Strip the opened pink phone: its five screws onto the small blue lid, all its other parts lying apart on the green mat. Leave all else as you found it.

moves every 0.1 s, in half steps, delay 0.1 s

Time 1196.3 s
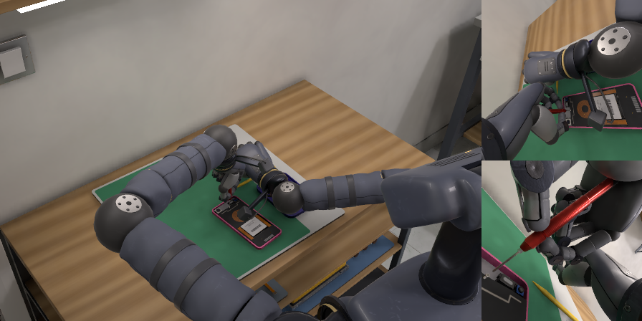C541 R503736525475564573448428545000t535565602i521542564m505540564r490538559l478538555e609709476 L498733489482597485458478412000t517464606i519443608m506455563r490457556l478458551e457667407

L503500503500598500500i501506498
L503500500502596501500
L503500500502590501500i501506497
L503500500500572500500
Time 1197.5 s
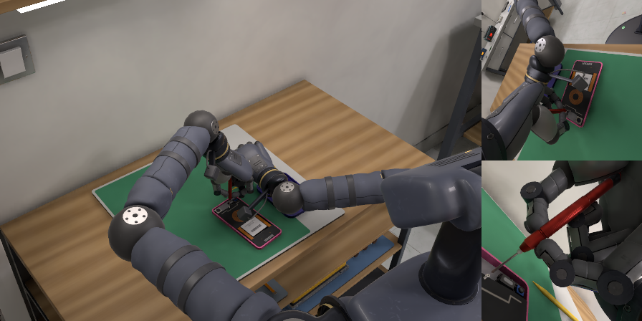C541 R503736525475564573448428545000t535565602i521542564m505540564r490538559l478538555e609709476 L499733490478597506404479484000t518464607i519443608m506455563r490457556l478458551e460679412

hold
hold
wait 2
R502500501
R505500504 Li501505497
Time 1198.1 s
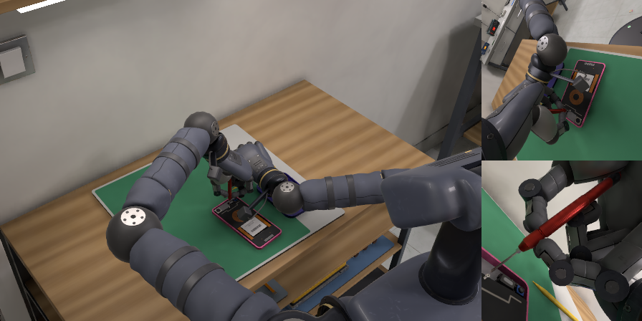C541 R503736525475564573448428545000t535565602i521542564m505540564r490538559l478538555e609709476 L499733490477597506404479480000t518464607i519443608m506455563r490457556l478458551e460679412

R508500506 Lt501492496
R506498505
R505498504
R503500503
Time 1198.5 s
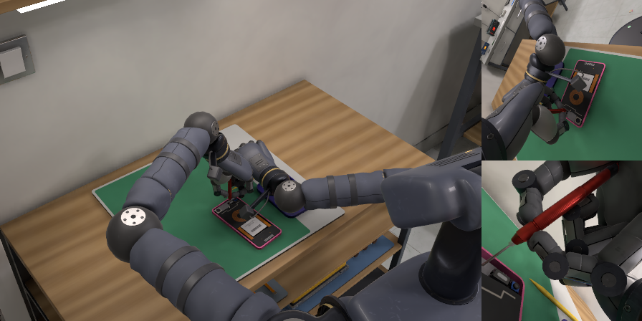C541 R504736526475564573448428545000t535565602i521542564m505540564r490538559l478538555e610709476 L499733490477597506404479480000t518464607i519443608m506455563r490457556l478458551e460679412

Li501506497
hold
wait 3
L502500501502498501500
L500502503
